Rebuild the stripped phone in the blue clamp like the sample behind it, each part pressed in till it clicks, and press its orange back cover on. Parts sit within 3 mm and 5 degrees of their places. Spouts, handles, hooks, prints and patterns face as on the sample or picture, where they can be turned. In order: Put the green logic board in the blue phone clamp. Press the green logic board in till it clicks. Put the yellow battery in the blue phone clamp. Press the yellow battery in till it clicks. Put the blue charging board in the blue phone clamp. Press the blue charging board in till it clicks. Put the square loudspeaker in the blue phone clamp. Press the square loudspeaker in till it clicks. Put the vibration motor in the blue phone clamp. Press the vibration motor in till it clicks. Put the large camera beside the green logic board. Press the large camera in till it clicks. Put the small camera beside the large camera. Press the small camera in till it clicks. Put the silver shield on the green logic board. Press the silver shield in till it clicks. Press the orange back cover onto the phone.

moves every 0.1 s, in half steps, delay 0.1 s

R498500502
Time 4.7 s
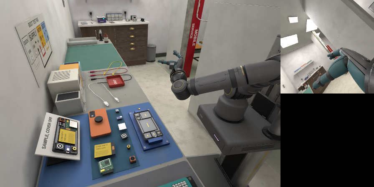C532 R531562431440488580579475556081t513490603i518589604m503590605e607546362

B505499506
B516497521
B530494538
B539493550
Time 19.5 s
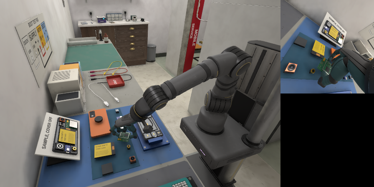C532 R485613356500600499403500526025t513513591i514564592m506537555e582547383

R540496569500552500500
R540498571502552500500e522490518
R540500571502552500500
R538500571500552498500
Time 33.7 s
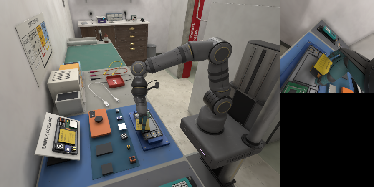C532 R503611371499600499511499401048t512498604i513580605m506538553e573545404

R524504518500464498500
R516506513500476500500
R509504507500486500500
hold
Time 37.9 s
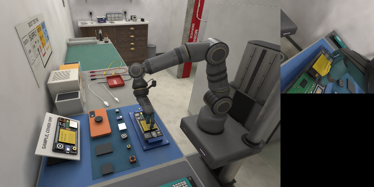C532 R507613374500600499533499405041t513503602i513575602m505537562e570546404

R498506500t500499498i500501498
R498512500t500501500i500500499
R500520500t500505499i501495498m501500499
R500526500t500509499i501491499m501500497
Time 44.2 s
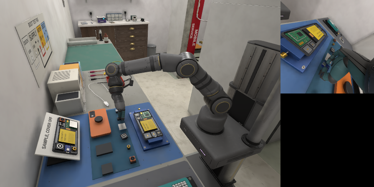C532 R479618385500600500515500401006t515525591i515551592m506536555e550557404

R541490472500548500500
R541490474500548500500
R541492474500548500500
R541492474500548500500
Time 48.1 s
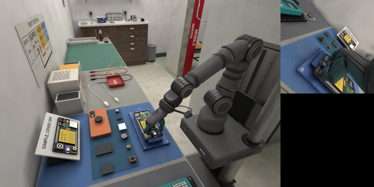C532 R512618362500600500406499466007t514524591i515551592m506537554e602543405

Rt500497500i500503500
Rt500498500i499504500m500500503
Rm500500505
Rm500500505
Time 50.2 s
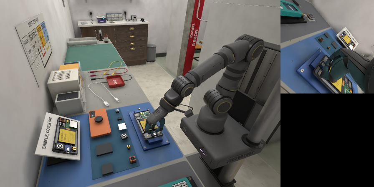C532 R513616362500600500406499466001t515528591i515548592m506537563e603543405

R500510500t500500499i500499499
R500516500t500502498i501496498m500500499
R500522500t500500499i500499500m499500500
R500528502t500503499i500498500m500500499
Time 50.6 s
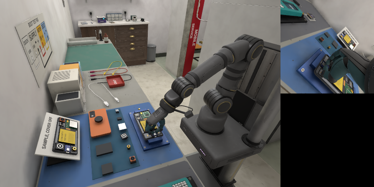C532 R513617361499600500406499466000t515530589i516544589m505537562e602543405

R500530502500500498500t500505498i500498500m500500497
R500534502t500503500i500500502
Rt500503500m500500497
Rm500500498
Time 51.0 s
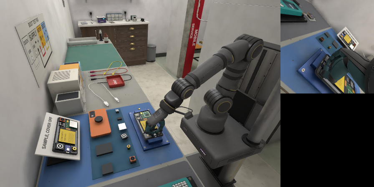C532 R512618361498600499406498466000t515530589i517544587m505537559e602542405

hold
hold
R502506502t500503501i499501504
R500484502t500497502i498508506m500500501
R483474503503496496500t499491502i497515505m500500502
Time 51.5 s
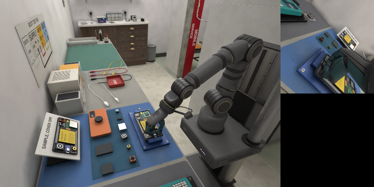C532 R512618361500600499406499466000t515530589i516544588m505537558e602543405

R459472504502492498500t499488502i497517504m500501503
R433478502500490500500m500500502
R413488501500490500500m500499503
R401498501500490500500t500498500m500499502
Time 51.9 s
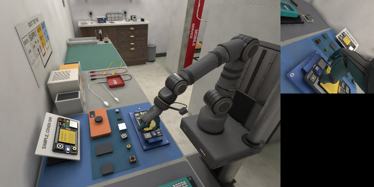C532 R504614362500600500408500462018t514518591i514561592m505537561e595542404

R398506502500490500500t500499499
R402512503500488502500
R413516503500488502500
R431518501500488502500
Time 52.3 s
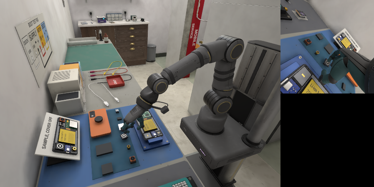C532 R488615362500600500410500456019t514518590i514561592m505536562e579543402

R453518501500490502500
R473514502500490502500
R486510502500492500500
R494506501498494500500
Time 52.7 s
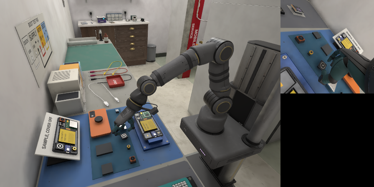C532 R482618362500600500413500451019t514518590i514561592m505536562e573545402

hold
hold
R500500500
hold
hold
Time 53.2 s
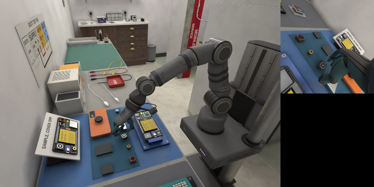C532 R482618362500600499414500450019t514518590i514561592m505536562e572545402

R501508496
R501516494
R503520494
R501516496
R500512498
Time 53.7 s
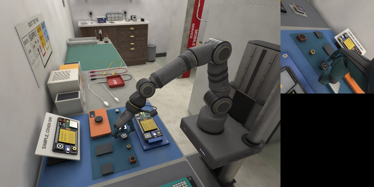C532 R482621361500600499414500450019t514518590i514561592m505536562e572545402

R500506500
hold
hold
hold
Rt501505500i501495499
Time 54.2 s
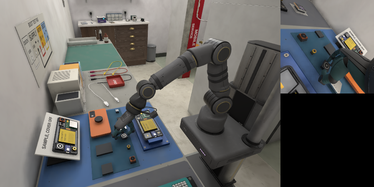C532 R482622361500600499414500450019t514518590i514561592m505536562e571546402

hold
Ri501495500
Rt500501500
Rt499499499i500498499m500500499
Rt499501499i500497498m500500497
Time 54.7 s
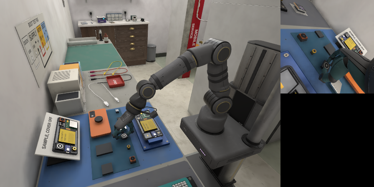C532 R482622361500600499414500450013t514521591i515557592m505536562e571546402

R500496502t500502499
R500488502t501504499i501497499m500500497
R506478501m500500497
R520472499500506500500i500496499
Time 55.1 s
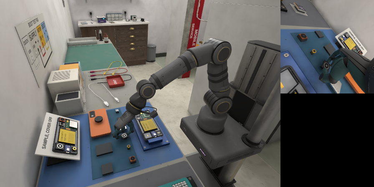C532 R482621361500600499414500450012t514521590i515556591m505536559e572545402

R539470498500510500500i500496499m500500497
R555472496500512500500
R563476498500512500500
R569480497500512500500m500501498
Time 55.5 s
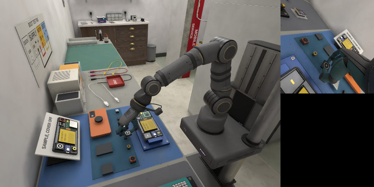C532 R489616360500600499411499454012t515522590i514556591m506537556e581543403

R571486497500512498500
R571490497500512498500
R563494498500514498500
R549498498502514500500
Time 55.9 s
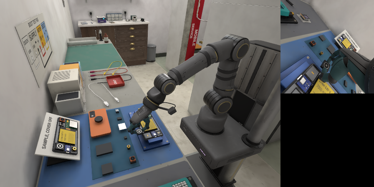C532 R500614360500600499408500460012t515522590i514556591m506538554e592542404

R535504499502512500500
R518506499500510500500
R508506499500508498500
hold
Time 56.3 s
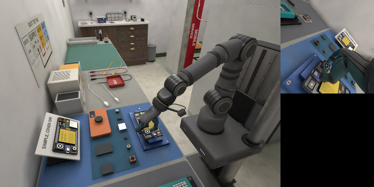C532 R506614360500600500406499467012t515522590i514556591m506538554e596542404

hold
R500500502
hold
hold
R498506502
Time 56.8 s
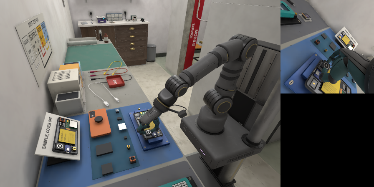C532 R506615360500600500405500468012t515522590i514556591m506538554e596542404

R498514502
R498518502500498500500
R498516502
hold
